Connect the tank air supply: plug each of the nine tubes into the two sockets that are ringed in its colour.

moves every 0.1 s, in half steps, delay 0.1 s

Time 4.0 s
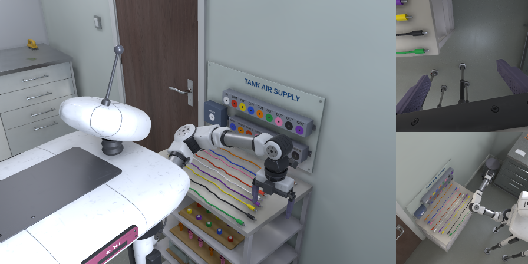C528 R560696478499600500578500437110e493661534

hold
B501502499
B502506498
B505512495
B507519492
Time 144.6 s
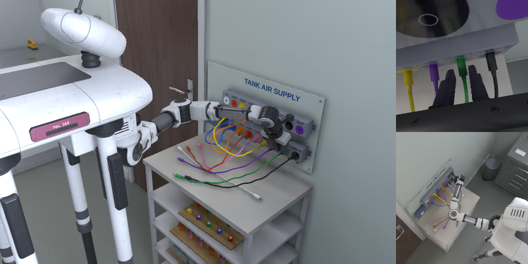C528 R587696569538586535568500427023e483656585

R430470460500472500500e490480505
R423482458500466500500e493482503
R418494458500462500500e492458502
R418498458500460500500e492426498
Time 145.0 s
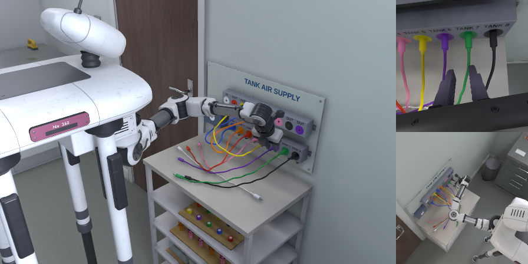C528 R573689561531585542580500440023e481652586

R415500458499460502500e491408492
R414502460499462502500e488408488
R414508469499462502500e487420487
R411512477499460502500e485440491
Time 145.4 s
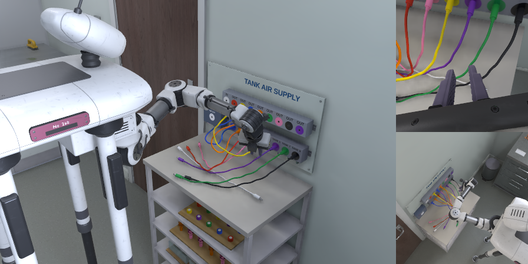C528 R553689551517585550595500468023e478631584

R408518489497460501500e479472499
R409524504500460500500e472496511
R413530517500460500500e465510519
R416534527499460502500e458506519
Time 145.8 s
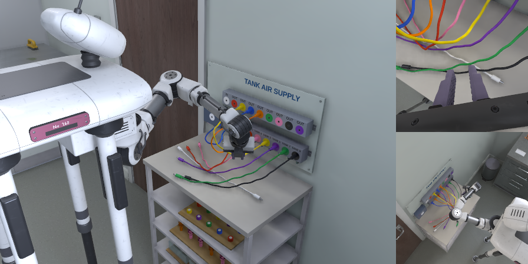C528 R534693550503585552600499496023e472628586

R419536533497462501500e449480511
R422536537500462500500e446478512
R423534538500462500500e447496515
R424536536499462502500e447512517
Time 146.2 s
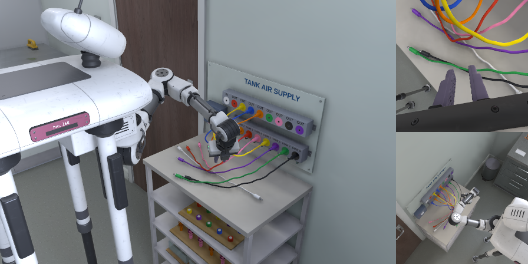C528 R519699556490585551598499521023e464626588

R423536538499462502500e440514518
R422536537500462500500e436516517
R422536537500462500500e433516514
R424536536500462500500
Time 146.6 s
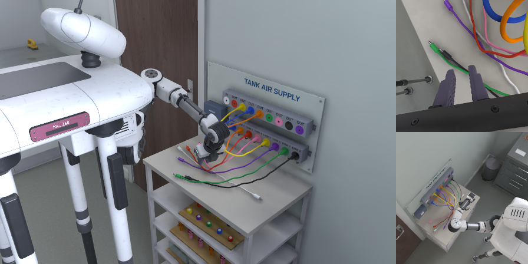C528 R501708565474586545587500550023e447629593

R428536534500464500500
R434534532500466500500e420568517
R441534528500470500500e414624518
R451534524500476500500e419626510
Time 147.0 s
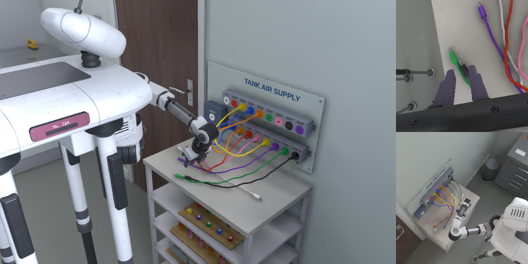C528 R486715572464586537571500571023e431644596

R463534519500486500500e447566499
R474532512502494501500e474516496
R484528507e492504498
R495522501
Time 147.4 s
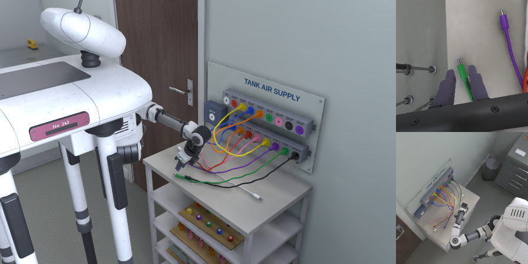C528 R479722575461586533564500577023e423653595

R500512500
hold
hold
hold
R496508502e500490500
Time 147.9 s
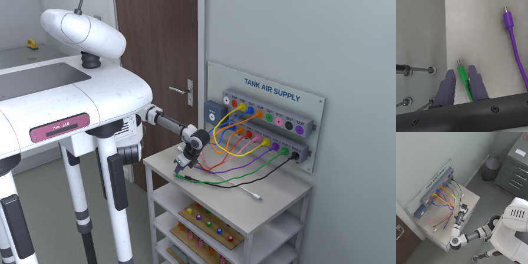C528 R479725575460585534564499577023e423654595

R490518505499502502500e498488499
R490522505501504503500e504482500
R493520503e506486501
R497516501
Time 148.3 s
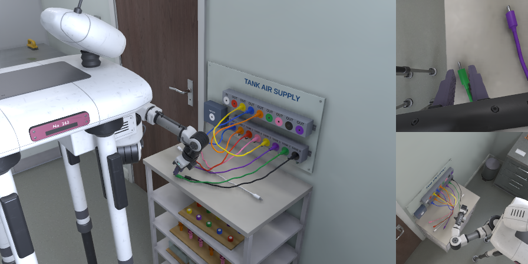C528 R477728576460585534565500576023e424651595

R500514500
hold
R499504497e496514500
R493500491
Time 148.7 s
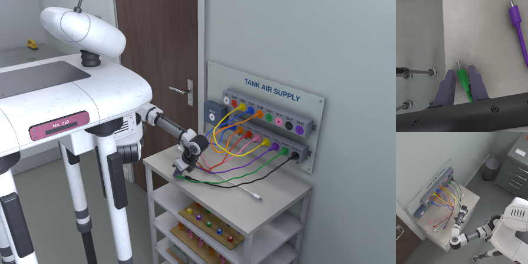C528 R477730576460585534565500576023e424651595

R489500484e477552495
R487498483e474562493
R490500485e481554493
R496500491e493530496
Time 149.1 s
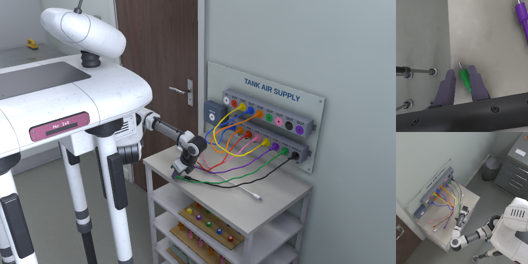C528 R475730573460585534565500576023e420660595

R502504492e501524498
R506508494e505524499
R508510495e508526498
R507508497e505518499
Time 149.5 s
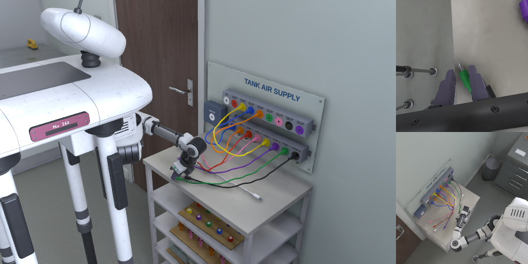C528 R475731572460585534565500576023e420668594

hold
hold
hold
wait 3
R502500501500498500500
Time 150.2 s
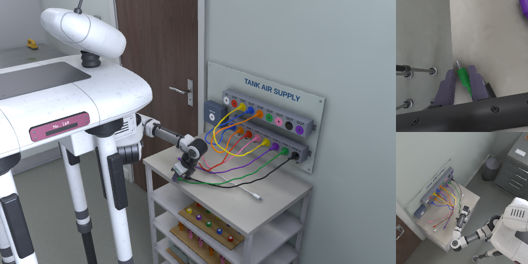C528 R476732571460585534565500576023e421669594

hold
R502500501
hold
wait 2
R499488502
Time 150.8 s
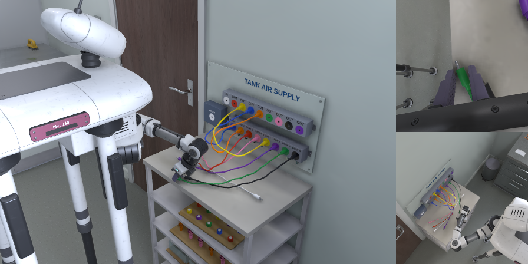C528 R476732571460585534565500576023e421669594

R499476502e495478504
R499470502498500499500e499472502
R502472501e498474503
R500476500e499482502
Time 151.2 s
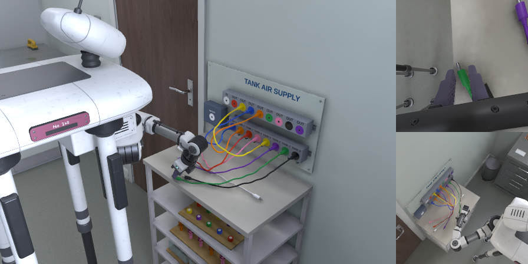C528 R476728572460585534565500576023e421665594

R500482500e499488502
R499490502e500492500
hold
R500500500
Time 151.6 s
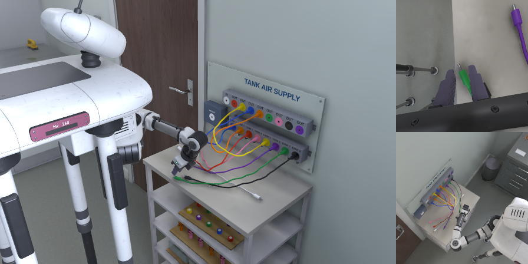C528 R476724572460585534565500576023e420662594

hold
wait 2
R506512494493494491500e484530492
R511526490489488484500e467558485
R508532491489486484500e467548485
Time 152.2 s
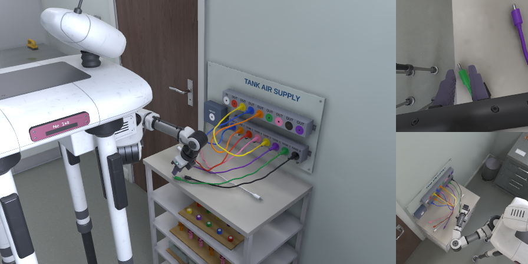C528 R477725571461587532564500577023e419664594

R505530496492490486500e471518490
R503524499495494492500e484504495
R500518500
R500510500
